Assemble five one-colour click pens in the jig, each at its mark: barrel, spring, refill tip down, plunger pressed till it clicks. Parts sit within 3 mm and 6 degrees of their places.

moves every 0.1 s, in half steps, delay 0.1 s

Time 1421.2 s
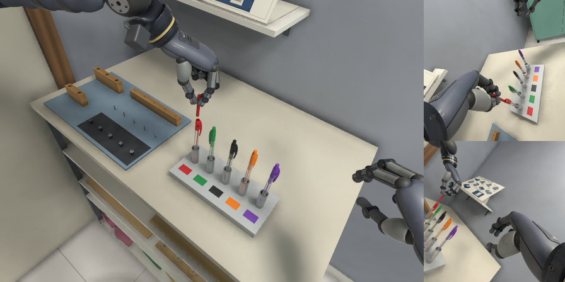C547 R565578301495568573494427568022t515528625i523566625m507566626r490540566l479539560e558542175 L499581355505600499401505488000t515459624i523446625m506445625r490460565l478461558e393538364

L495518505
L502520500500500498500
L506522497
L504514497
hold
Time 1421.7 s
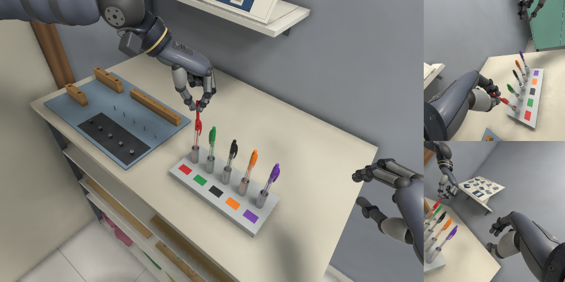C547 R565578301495568573494427568022t515528625i523565625m507566626r490540566l479539560e558542175 L499586356512599492401511488000t515459624i523446625m506445625r490460565l478461558e389543363

hold
hold
L500504500
L500508500
L500512498
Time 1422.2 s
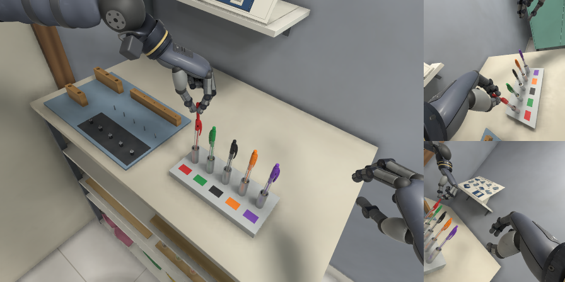C547 R565578301495568573494427568022t515528625i523565625m507566626r490540566l479539560e558542175 L499587356512599492401511487000t515459624i523446625m506445625r490460565l478461558e389543363

L500514500500500502500
L500518500499500506500
L502518500499500508500i500500501m500502500
Lt500501500i500498501m500499500
L502502500500500502500t500506500i500494500m500495500r500500501l501500501
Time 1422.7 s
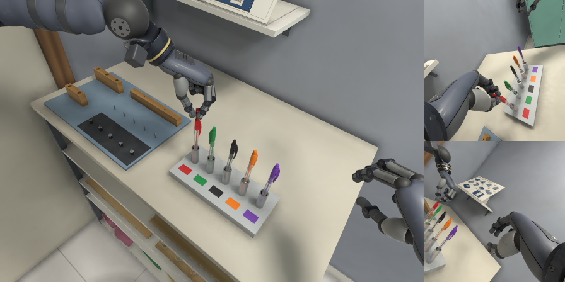C547 R565578301495568573494427568022t515528625i523566625m507566626r490540566l479539560e558542175 L499591356508599492401507487000t515459624i524446625m506445625r490460565l478461558e391544363

Lt500510500i500492500m500492500
hold
hold
hold
hold
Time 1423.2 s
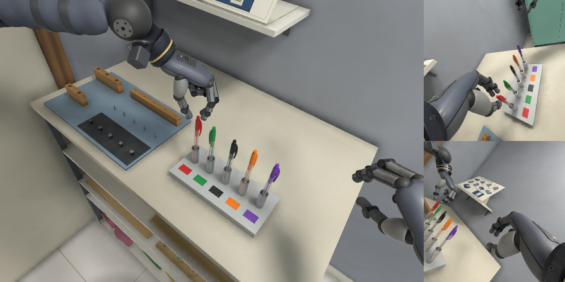C547 R565578301495568573494427568022t515528625i523565625m507566626r490540566l479539560e558542175 L499592356507599492401506487017t515469624i524437626m506437626r490460566l479461559e391544363

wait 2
L500492500
L500484500
L500472500
L500466500
L500470500
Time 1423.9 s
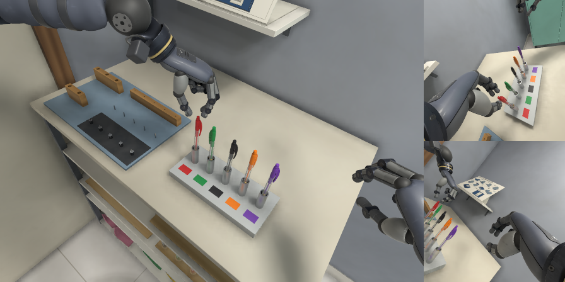C547 R565578301495568573494427568022t515528625i523565625m507566626r490540566l479539560e558542175 L499588356507599492401506487017t515469624i524437626m506437626r490460566l479461559e391543363

L500478498
L500488500
hold
hold
hold
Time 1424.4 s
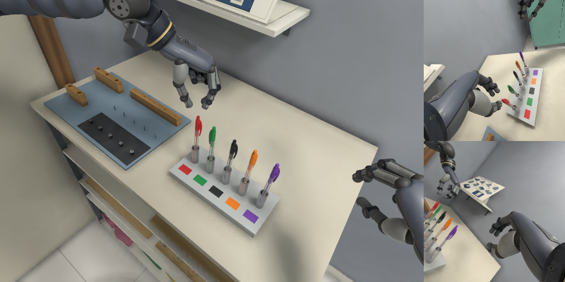C547 R565578301495568573494427568022t515528625i523566625m507566626r490540566l479539560e558542175 L499584356507599492401506487017t515469624i524437626m506437626r490460566l479461559e392541363

Lt499503501i500496500m500499500
Lt499517502i501479500m501488501r500500503l500500502
Lt499541498i500461496m500467499r499491529l501501515
Lt500555487i499449487m499447490r495455548l497481540
Lt499546483i497458484m498449483r495425537l492439538
Lt500527483r499427509l490419509
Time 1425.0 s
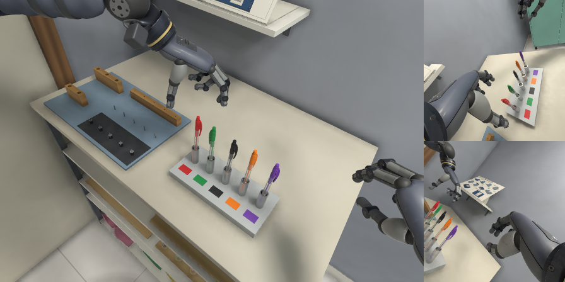C547 R565578301495568573494427568022t515528625i523565625m507566626r490540566l479539560e558542175 L499584356507599492401506487096t515518620i523389618m506392621r488434609l477453592e392541363

Li498488492m499486491l493437483
Lt501504495m499495496r502484493l498472481
Lr501490495l500492490
L500502500500498498500l501497496
L504504499501494496500l500498498e498498500
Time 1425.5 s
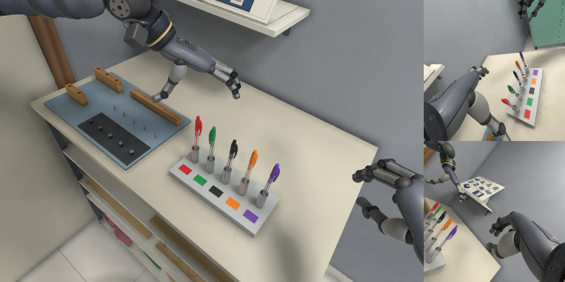C547 R565578301495568573494427568022t515528625i523566625m507566626r490540566l479539560e558542175 L499584356508599492401507487096t515536606i521370607m504370608r488370605l469376584e391541363

L510510499503488492500r500499499l500500501
L516516496506484485500l500500501
L518524495505480481500
L521526495507476479500
L523528495507472477500
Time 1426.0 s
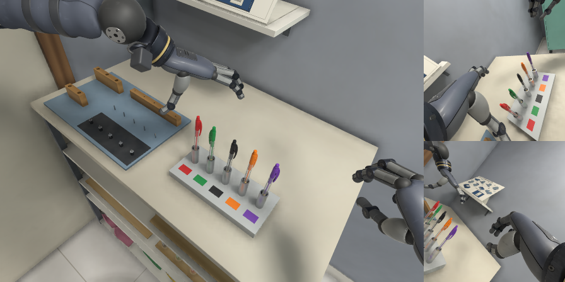C547 R565578301495568573494427568022t515528625i523566625m507566626r490540566l479539560e558542175 L504589355522598499406521472096t515536606i521370607m504370608r488369604l470376585e391547362

L521528495508472475500
L518528495509472476500
L516528496509472476500
L518540495507476479500
L523560495506484485500
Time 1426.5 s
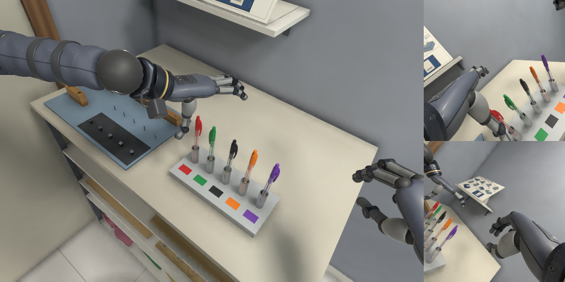C547 R565578301495568573494427568022t515528625i523565625m507566626r490540566l479539560e558542175 L509595354540591512421540454096t515536606i521370607m504369608r488369604l470376585e391562356

L522566497505490491500e515552467
L514552500503494493500
L506530499501496496500
L500512500
hold
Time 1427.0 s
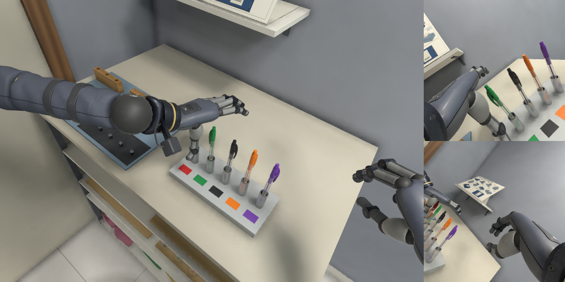C547 R565578301495568573494427568022t515528625i523566625m507566626r490540566l479539560e558542175 L513608354545588517428547449096t515536606i521370607m504369608r488369604l470376585e394575348

hold
hold
L500510502
L500520502
L500528500
L500530500
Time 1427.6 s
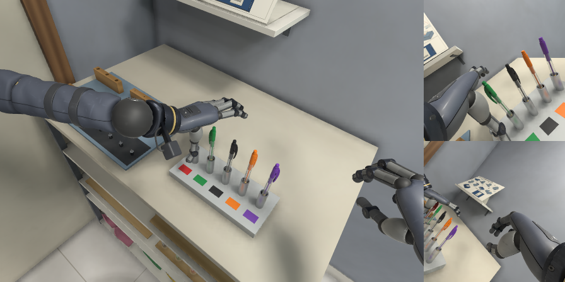C547 R565578301495568573494427568022t515528625i523566625m507566626r490540566l479539560e558542175 L513611354545588517428547449096t515536606i521370607m504369608r488369604l469376585e394576347

L500532498
L500538498
L500546498
L500552498
L500552498
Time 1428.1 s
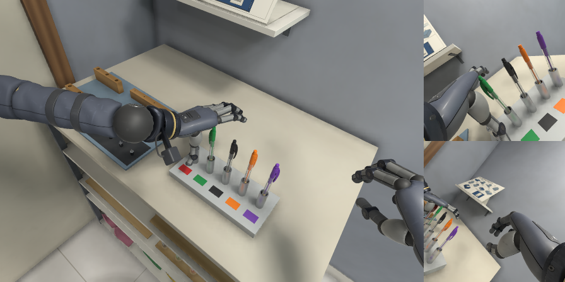C547 R564578301495568573494427568022t515528625i523565625m507566626r490540566l479539560e558542175 L513613354545588518427547450096t515536606i521370607m504369608r488369604l469376585e394577346

L500552500
Ll500499498
hold
hold
L502542500e495522482
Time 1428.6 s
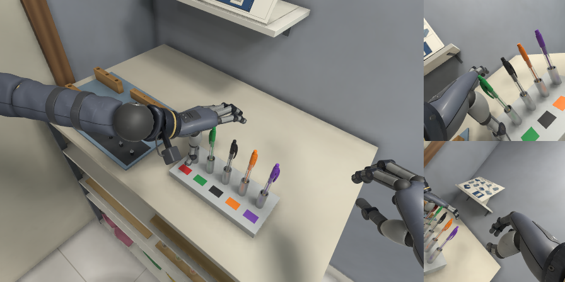C547 R564578300495568573494426568022t515528625i523565625m507566626r490540566l479539560e558542175 L513614354543589517426545450096t515536606i521370607m504369608r488369604l470377586e395576347

L502526500
L506498499
L511464494
L531452479
L556468455e557510490
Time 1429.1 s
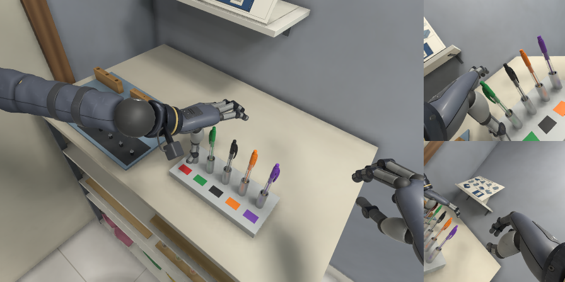C547 R565579302495568573494427568022t515528625i523565625m507566626r490540566l479539560e558542175 L514609354543589516427545449096t515536606i521370607m504369608r488369604l470377586e395575348

L554502456
L531530475
L507546495
L498546500
L496546501
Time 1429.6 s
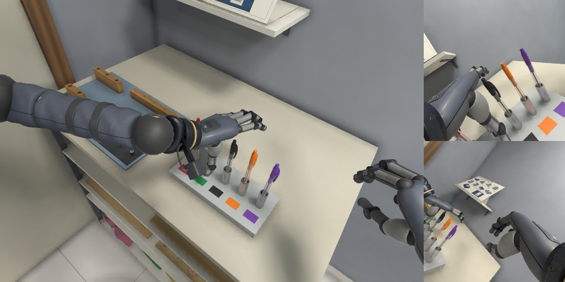C547 R565578301495568573494427568022t515528625i523566625m507566626r490540566l479539560e558542175 L524612346545588517428547449096t515536606i521370607m504369608r488369604l470377586e405580344

L498550498
L500554498
hold
hold
hold
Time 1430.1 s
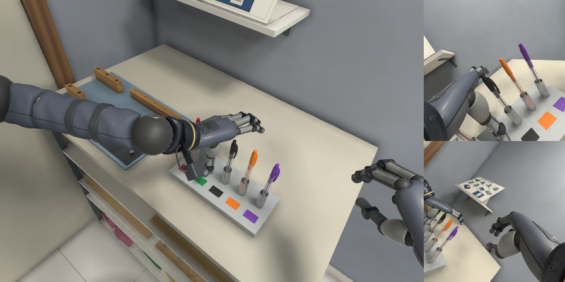C547 R564578301495568573494426568022t515528625i523566625m507566626r490540566l479539560e558542175 L523614347543589517426546450096t515536606i521370607m504369608r488369604l470377586e405580344

L502548500
L502536500
L504518499e495512491
L508484497
L517456489
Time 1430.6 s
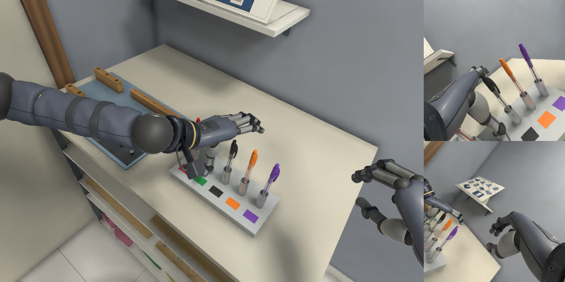C547 R565578301495568573494427568022t515528625i523566625m507566626r490540566l479539560e558542175 L523613347542589516426544449096t515536606i521370607m504369608r488369604l470377586e405579345

L542456470
L558480453e564508479
L545514463
L520538485
L502548498
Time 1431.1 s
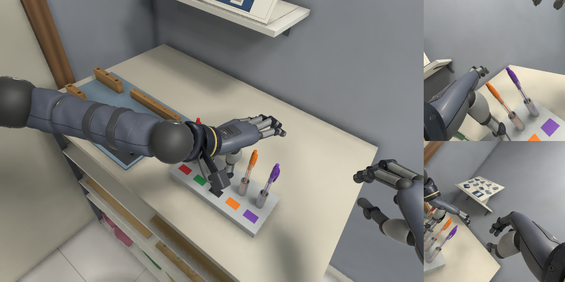C547 R565578301495568573494427568022t515528625i523566625m507566626r490540566l479539560e558542175 L533610339544588517428546449096t515536606i521370607m504369608r488369604l470377586e415580341

L496544503
L498544498
L500554498
L502554500
hold
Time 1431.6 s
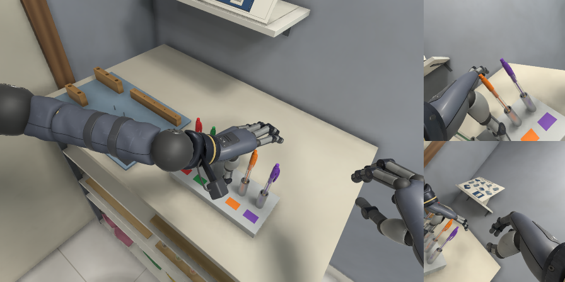C547 R564578300495568573494426568022t515528625i523566625m507566626r490540566l479539560e558542175 L533613339544588517427546450096t515536606i521370607m504369608r488369604l470377585e415582339

hold
hold
L500548500
L500536500
L502516500e493512491
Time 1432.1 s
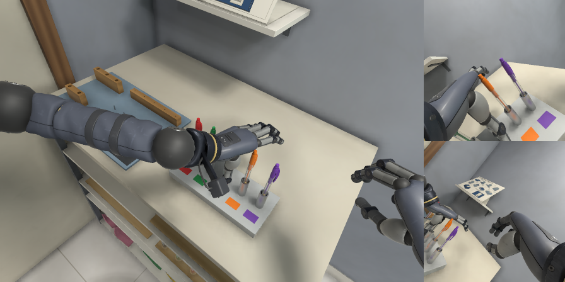C547 R564578301495568573494427568022t515528625i523566625m507566626r490540566l479539560e558542175 L532614339542589516426544450096t515536606i521370607m504369608r488369604l470376585e416581340

L508484497e498500500
L517456489
L540456470
L558480453
L545516463
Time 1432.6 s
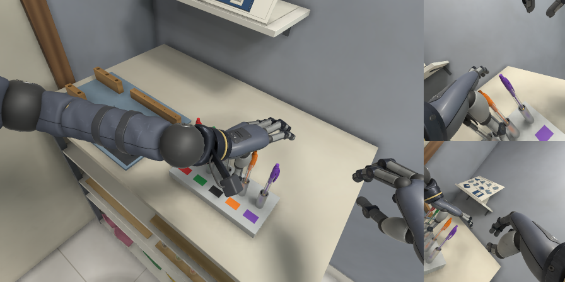C547 R565578301495568573494427568022t515528625i523566625m507566626r490540566l479539560e558542175 L539607335544588516427546449096t515536606i521370607m504369608r488369604l470376585e420580340

L520538485e517510479
L502546498
L498542502
L496544499
L498554498
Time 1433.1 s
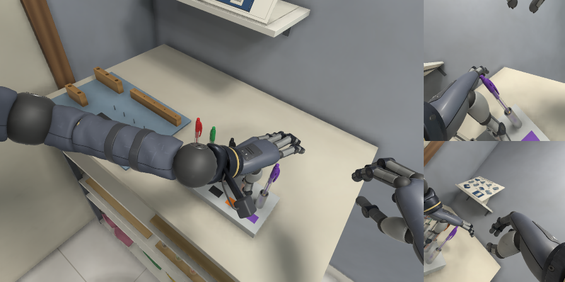C547 R564578301495568573494427568022t515528625i523566625m507566626r490540566l479539560e558542175 L543613331545587517428547450096t515536606i521370607m504369608r488369604l470376585e426583334

L500554500
hold
R509506507 L502552502
hold
L502548502
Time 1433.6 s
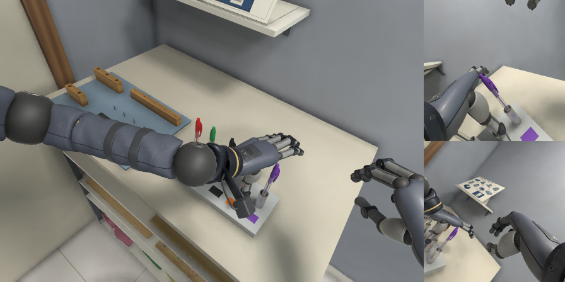C547 R564578301495568573494427568022t515528625i523566625m507566626r490540566l479539560e558542175 L542614331543589516426545450096t515536606i521370607m504369608r488369604l470376585e426582334

L502536502
L504518501
L508486499e500500500
L517456491
L540456472
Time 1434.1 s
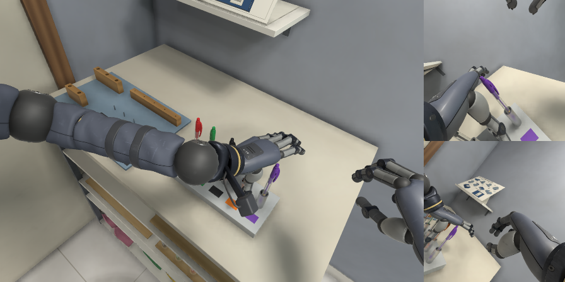C547 R565578301495568573494427568022t515528625i523566625m507566626r490540566l479539560e558542175 L543611331543589516426545449096t515536606i521370607m504369608r488369604l470376585e426582335

L558480453
L545516461
L520538483e517508479
L502548500
L498542502
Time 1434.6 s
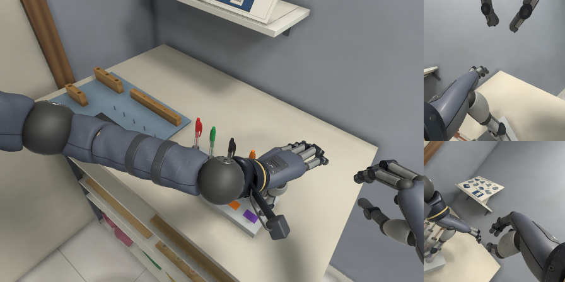C547 R565578301495568573494427568022t515528625i523565625m507566626r490540566l479539560e558542175 L553612323545588517428547449096t515536606i521370607m504369608r488369604l470376584e436582328

L498546498
L500554498
L502554498
hold
L502552500
